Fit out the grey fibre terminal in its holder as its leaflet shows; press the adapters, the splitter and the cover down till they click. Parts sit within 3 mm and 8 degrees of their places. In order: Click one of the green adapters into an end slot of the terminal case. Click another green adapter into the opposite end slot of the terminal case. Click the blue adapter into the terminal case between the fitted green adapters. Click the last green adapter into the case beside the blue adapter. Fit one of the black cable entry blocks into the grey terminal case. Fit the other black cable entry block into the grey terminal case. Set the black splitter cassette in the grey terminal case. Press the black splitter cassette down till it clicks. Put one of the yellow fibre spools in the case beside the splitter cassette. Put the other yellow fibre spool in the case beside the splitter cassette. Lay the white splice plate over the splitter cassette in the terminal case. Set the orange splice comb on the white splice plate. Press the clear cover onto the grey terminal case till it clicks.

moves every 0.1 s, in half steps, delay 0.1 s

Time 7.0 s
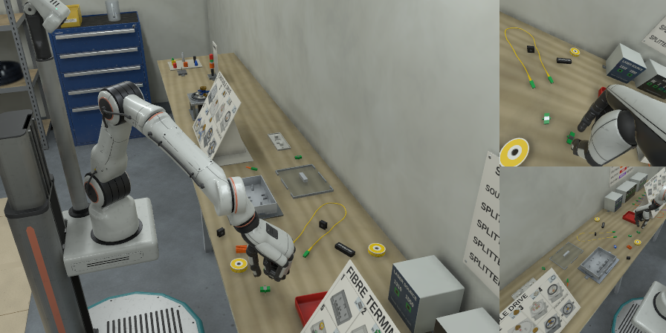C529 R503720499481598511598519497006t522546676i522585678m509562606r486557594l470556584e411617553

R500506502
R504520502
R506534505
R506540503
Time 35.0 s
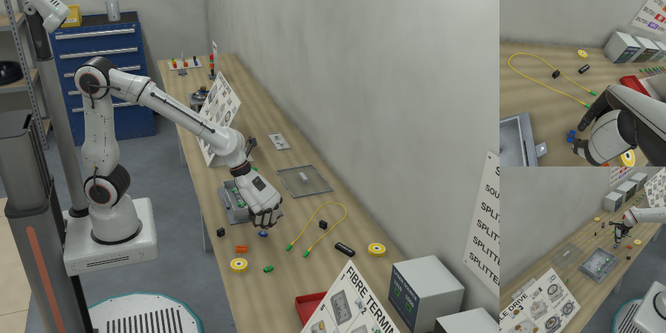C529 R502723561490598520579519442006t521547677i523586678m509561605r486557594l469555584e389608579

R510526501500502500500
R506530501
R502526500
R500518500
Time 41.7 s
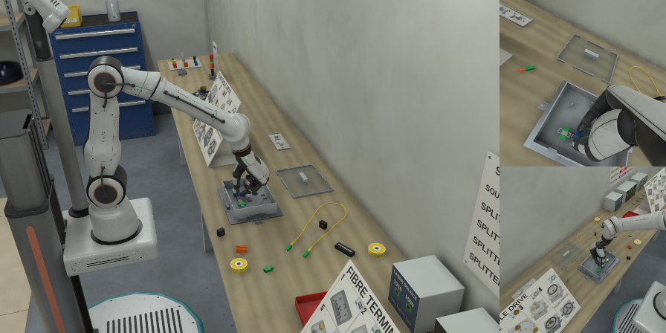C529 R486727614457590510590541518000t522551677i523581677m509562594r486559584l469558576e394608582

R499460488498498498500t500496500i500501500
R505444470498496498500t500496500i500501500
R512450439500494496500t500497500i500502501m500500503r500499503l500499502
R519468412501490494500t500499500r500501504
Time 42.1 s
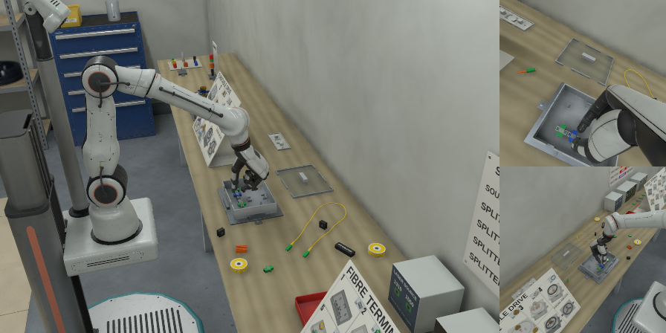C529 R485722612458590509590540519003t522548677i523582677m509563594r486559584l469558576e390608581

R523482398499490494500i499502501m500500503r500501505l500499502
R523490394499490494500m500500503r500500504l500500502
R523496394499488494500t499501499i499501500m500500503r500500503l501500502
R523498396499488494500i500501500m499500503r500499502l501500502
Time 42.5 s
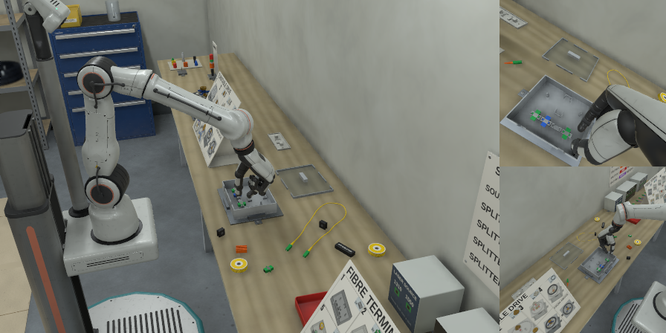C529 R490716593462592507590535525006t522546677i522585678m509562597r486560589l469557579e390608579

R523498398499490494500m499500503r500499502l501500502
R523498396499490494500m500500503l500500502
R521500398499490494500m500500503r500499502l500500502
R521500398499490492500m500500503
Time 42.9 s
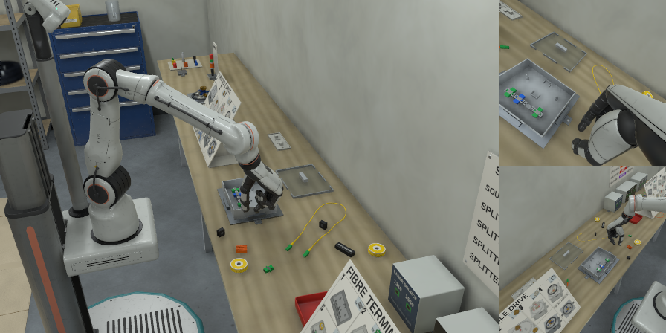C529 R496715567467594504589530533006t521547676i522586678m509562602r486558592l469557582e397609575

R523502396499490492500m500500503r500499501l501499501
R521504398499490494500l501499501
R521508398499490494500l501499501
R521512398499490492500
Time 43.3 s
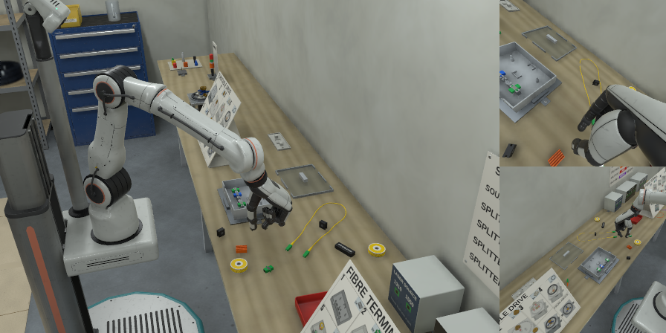C529 R501716547472596502588525540006t521547676i522586678m509562605r486557594l470556584e405612568

R520522410501490494500
R516528419499492494500
R512526443498494496500
R505518468498496496500
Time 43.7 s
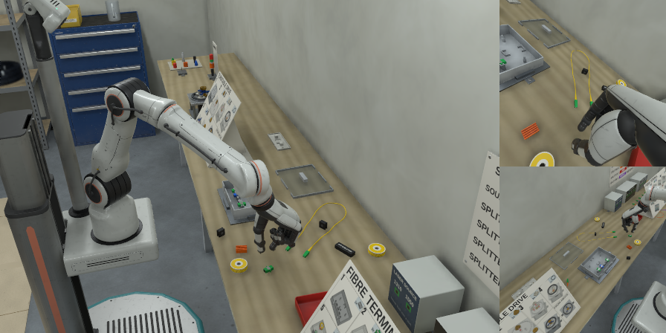C529 R506720523477597500586521547006t521547676i522586678m509562606r486557594l470555584e415617557

R501510488
hold
hold
hold
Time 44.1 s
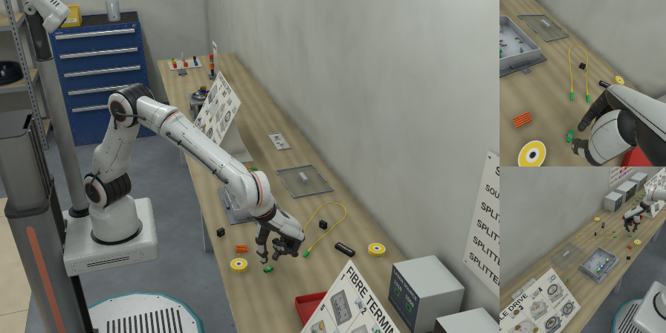C529 R508723519478598500585519549006t521547676i522586678m509562606r486557594l470555584e417619554

hold
hold
R498498504
hold
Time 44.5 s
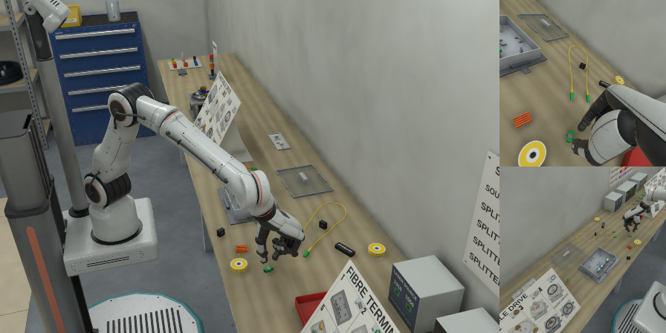C529 R507723519478598499585519549006t521547676i522586678m509562606r486557594l470555584e417619554

hold
hold
R499506508
R501516514
R501526512
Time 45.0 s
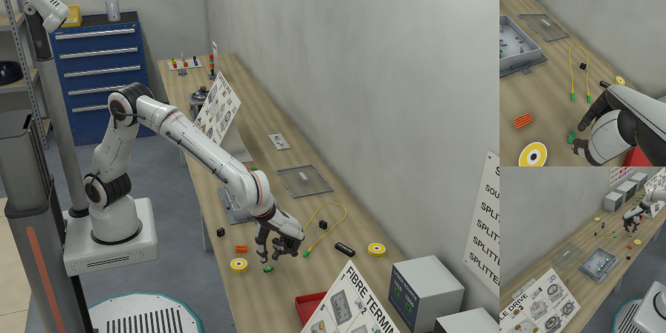C529 R507724520478598499585519549006t521547676i522586678m509562606r486557594l470555584e417619555

R499530508
R498526504
R498520502
R500514500
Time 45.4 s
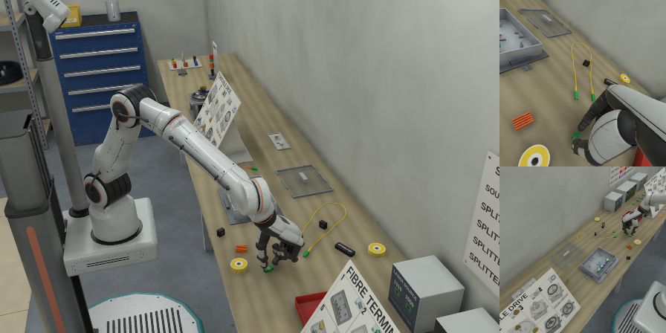C529 R508730521478598499585520549006t521547676i522586678m509562606r486557594l470555584e418620554

R500510502
R498504502
hold
hold
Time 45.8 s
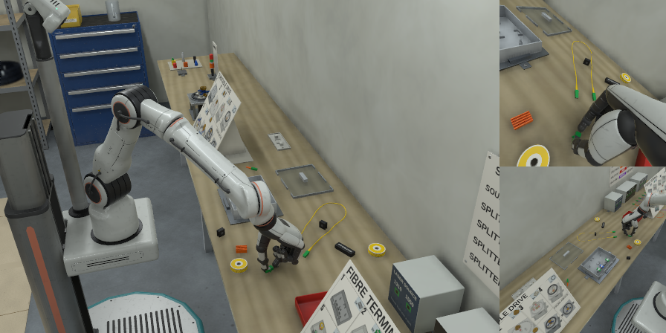C529 R508732521479598499585519549005t521547676i522585678m509562606r486557594l470555584e419620554

Rt500505500i500496500
hold
Rt500505500i500495500
Rt500505500i500501500
Rt500505500
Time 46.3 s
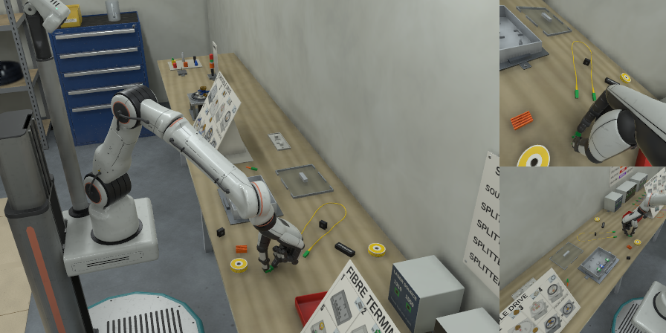C529 R508732521479598499585519548000t521551677i522582679m509562606r486557594l470555584e419620554

Rt500506500
Rt501503499i501495499m500500499
Rt501505498i501492498m500499495r500500496l500501497
Rl501500496
Rt501507498m500500495r500500496l501501496
Ri501494499m500500495r500500496l501501497
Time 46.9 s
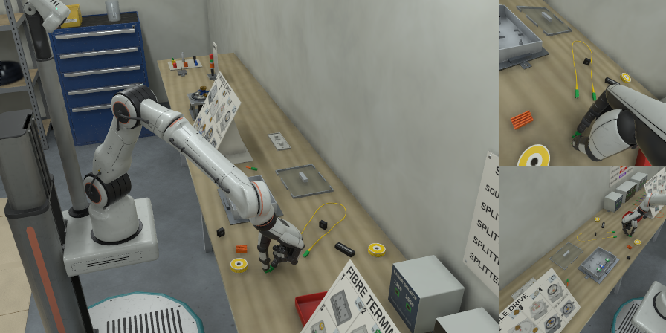C529 R508732521478598499585519549000t521552677i523582678m509562602r486557591l470556581e419620554

Rr500500496l500501497
Rm500500496r500501496l500501497
R498496502
R498488502
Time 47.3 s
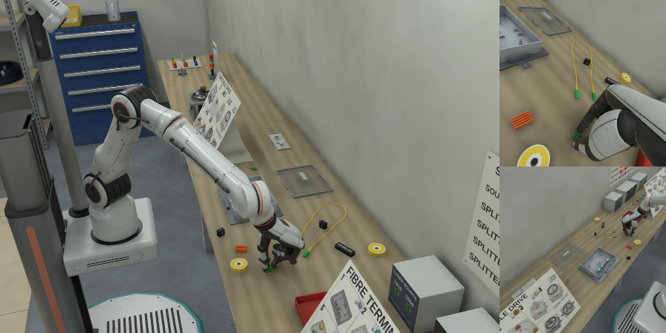C529 R508732521478598499585519549000t521552677i523581679m509562597r486557586l470557578e419620554

R498472502r499502499
R497454506500502500500
R494444523500504502500
R486444553502508502500
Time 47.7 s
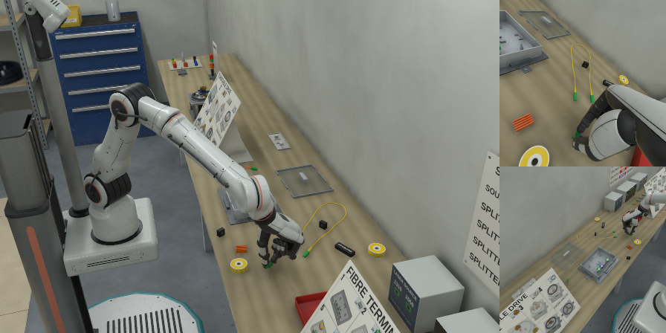C529 R508727522479598499586519548000t521552677i523581679m509562595r486559584l470558576e417619555

R480452576502510502500
R476468592502512502500
R476480598502512502500
R474488598502512502500
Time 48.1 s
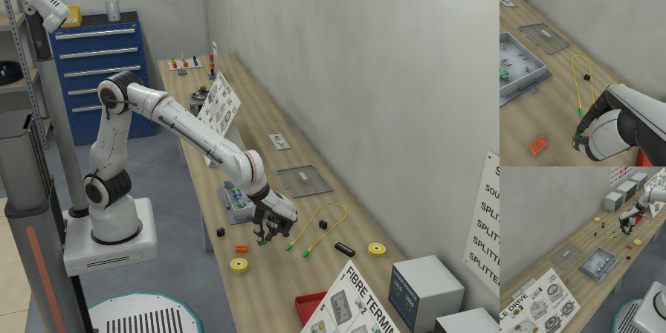C529 R504717537477597502589520542000t521552677i523581679m509562595r486559584l469558576e407613565

R474492598502512502500
R473496600502512502500
R475496600502512502500
R476498598504512502500
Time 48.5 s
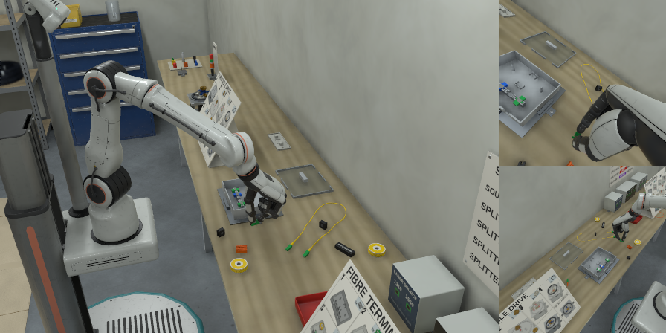C529 R498715559476597504592521533000t520552677i523581679m509562595r486559584l469558576e396609574

R473498600504512502500
R473500600504512502500
R476500596502512500500
R476500596502512500500
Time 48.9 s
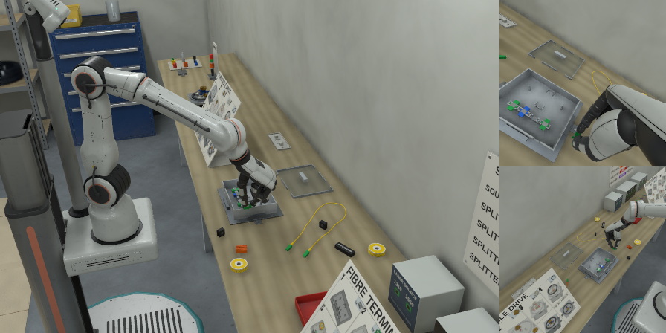C529 R493715581475596508594523525000t520552677i523581679m509562595r486559584l469558576e385607579

R476502592504510500500
R477508584504510500500
R484516561504508502500
R490520533
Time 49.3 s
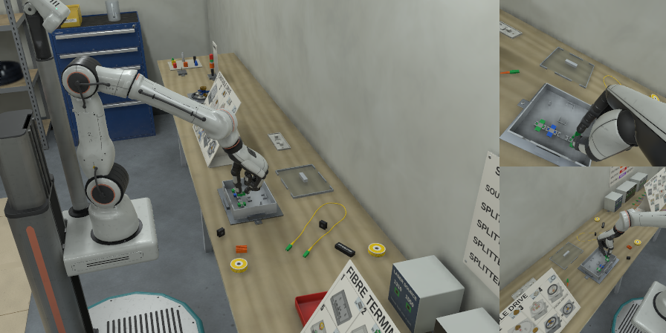C529 R488716602475596511596523517000t520552677i523581679m509562595r486559584l469558576e378607580

R497518512
Rt503507498i500495498m500501499r500500499
hold
R500500498
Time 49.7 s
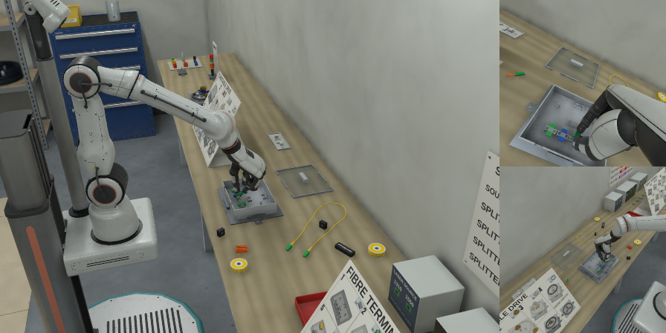C529 R487720606474596512596524516000t521552677i523581679m509562595r486559584l469558576e379607580

hold
R498506498
R498514496
R498520496
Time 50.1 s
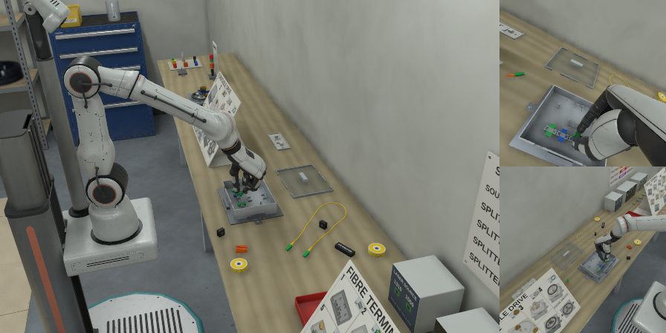C529 R487720606474596513596524516000t521551677i523581678m509563594r486559584l470558576e380607580

R498518498
R500514498
R500510498
R500512500500498500500
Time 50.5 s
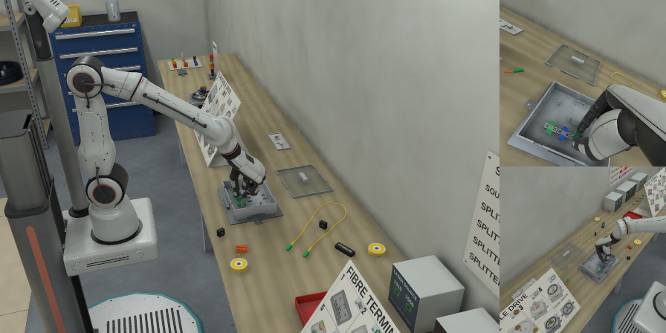C529 R487724606474596513596524516000t521551677i523581678m509563594r486559584l470558576e382607580

R502518500499498506500
R504522500499498512500
R506526501496498518500
R504526500496498520500i500499500
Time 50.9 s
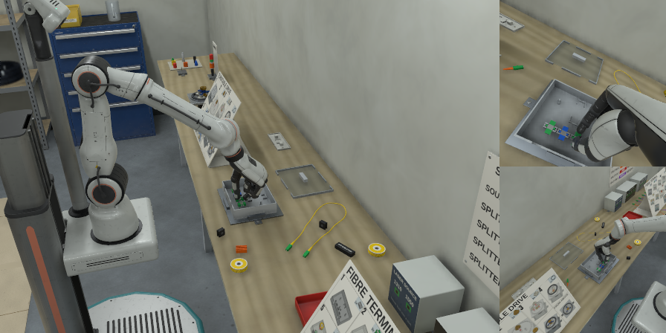C529 R487727606470595512595528517000t522549678i523579677m509563594r486559584l470558576e387607581

R502526500498496518500t500510498i501498500
R498524500499498512500
Rt499511497i500498499
R494520501
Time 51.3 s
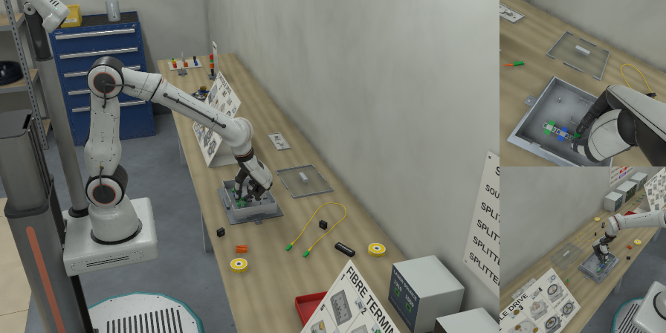C529 R488728606458590510590540518002t523547678i524577677m509563594r486559584l470558576e396608581

hold
hold
R494512499t499510498m500499501r500500501
R494504499t499506498i499503501m500500503r500499503l501499502
R494492501500498498500t499501499i499507501m500497507r500496505l500500505
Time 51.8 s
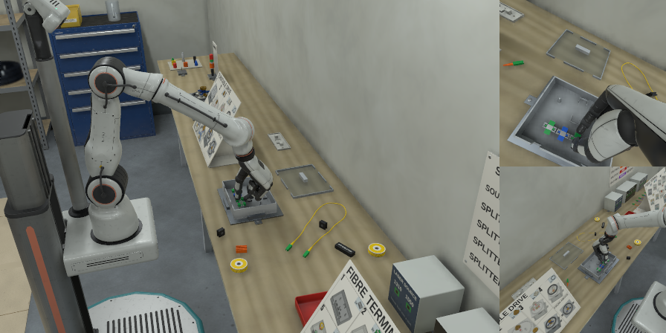C529 R488728606457590510590541518001t522548678i523578677m509563595r486559584l470558576e396609581

R496480500500500498500t499498499i499508501m500498507r500496506l500500505
R495462491498506496500i499506500m500498505r500498504l500500504
R490448481495512493500m499500503
R481456468491522493500i500501500m499501502r500501502l500499502
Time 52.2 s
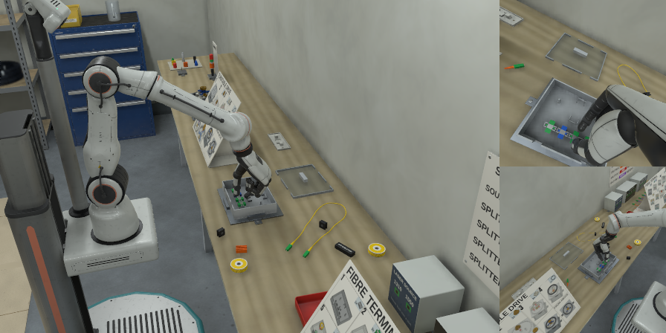C529 R488724605459591510590539516005t522547677i522586678m509560603r486555591l469557582e392608581

R474470457489530493500m500501502r500501502
R473482451489532493500m500501501r500501502
R471486449487532493500r500501501l501499501
R473492449485532494500r500501501
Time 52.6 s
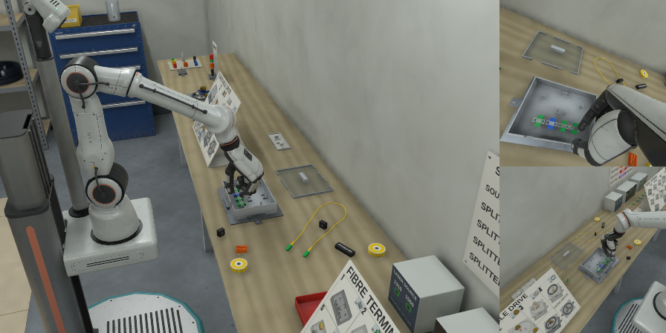C529 R482716596468594512594533491006t521547677i522587678m509562605r486556593l469556584e378607580

R471496449482532496500
R473498449482532496500
R473500449482532496500
R473504449482532498500
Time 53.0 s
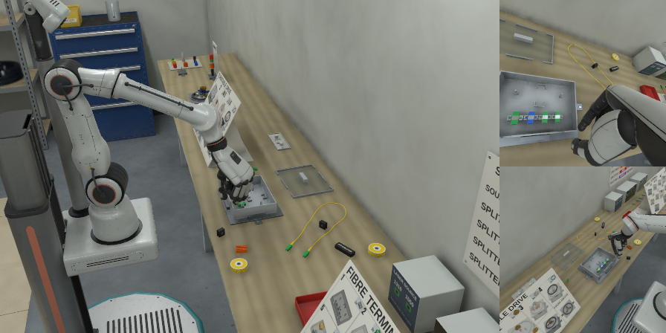C529 R477715584475596509590527465006t522546677i522587678m509562605r486557594l470555585e366608579

R473508449482532500500
R475512451482532502500
R477514453482532502500
R479520456482530502500
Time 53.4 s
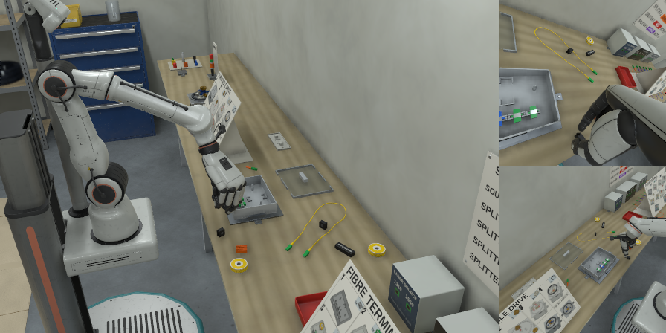C529 R471717573477597504578521441006t521546677i522587678m509562605r486557594l470555585e362609579

R480524460484528502500
R487520472488520503500
R492514483490512503500
hold
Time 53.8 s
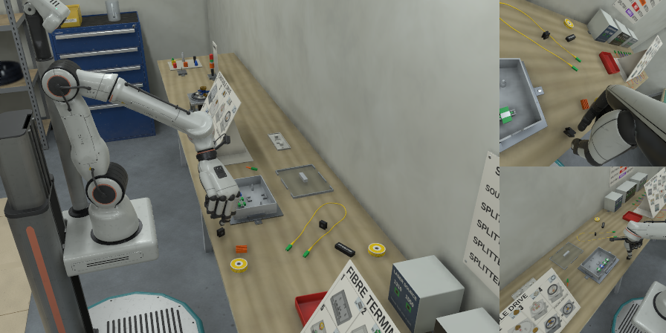C529 R468722566477597499566515426006t521546677i522587678m509562605r486557594l470555585e365608579

hold
hold
hold
R500502498
hold
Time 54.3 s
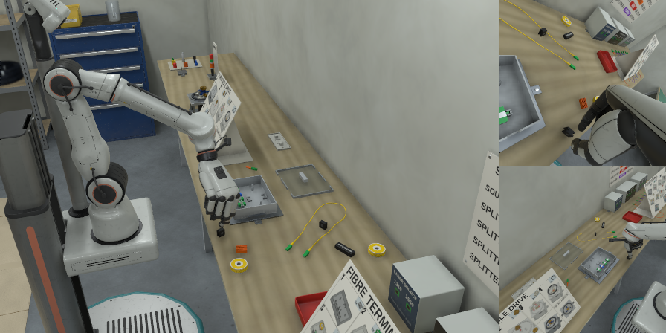C529 R468722565476597498565514425006t521546677i522587678m509562605r486557594l470555585e366608579

R500502498
hold
hold
hold
R506512501500502500500
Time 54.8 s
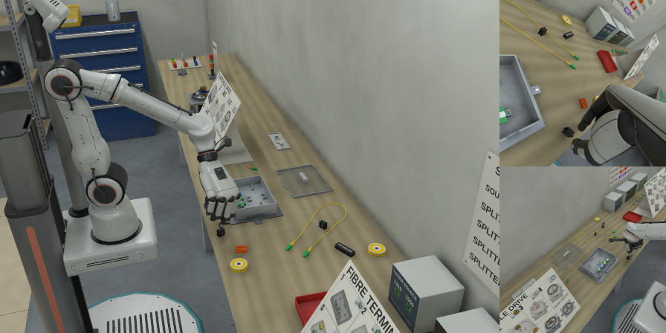C529 R468722565476597498565514425006t521546677i522587678m509562605r486557594l470555585e367608579

R512524501
R510532501
R504534500
R500526500500500500500
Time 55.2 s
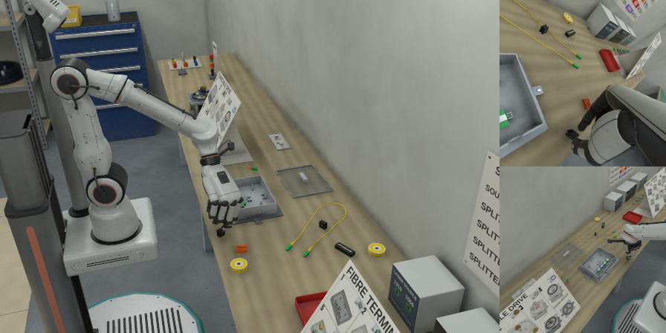C529 R469727565475597498564515424006t521546677i522587678m509562605r486557594l470555585e372607579

R500516500
hold
hold
hold
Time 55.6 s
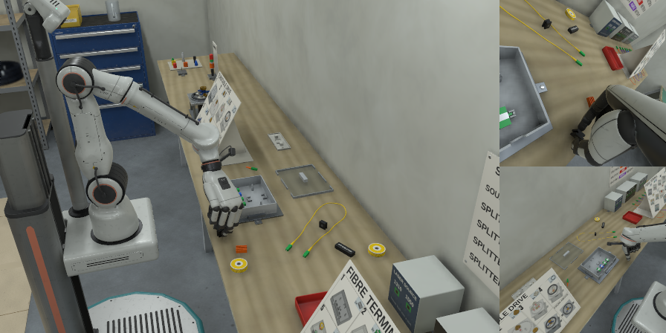C529 R470731565475597498564515424006t521546677i522587678m509562605r486557594l470555585e375607580

hold
Rt500502500i500498500
Rt500505500i500496500
Ri500495500
Rt500504500i501495500
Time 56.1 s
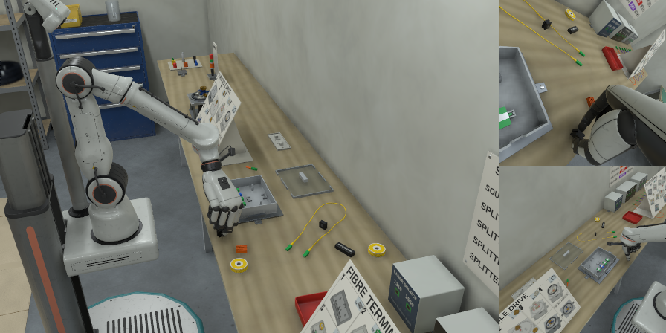C529 R470731565475597498564515424003t522549677i522585678m509562605r486557594l470555585e374607579

Rt500501500i500499500
Rt500504499i500496499m500500499r500501499l500500499
Rt501509497i501492497m500500496r500500496l500500496
Rt501512496i502488496m500500495r500500496l501501496
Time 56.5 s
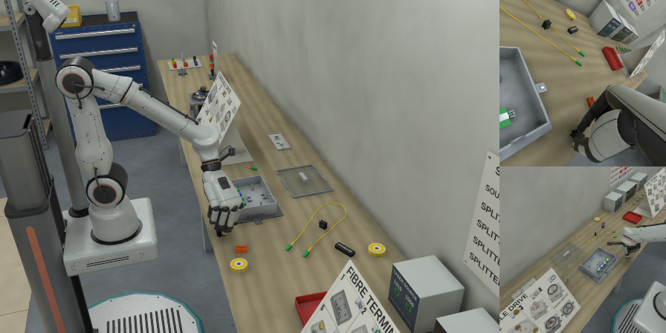C529 R470731565475597498564515424000t522551677i522582678m509562605r486557594l470555584e374607579

Rm500500495r500500496l501501496
Rt501511497i502488496m500500496r500500496l501501496
Rm500500496r500500496
Rm500500496r500501496l500501497
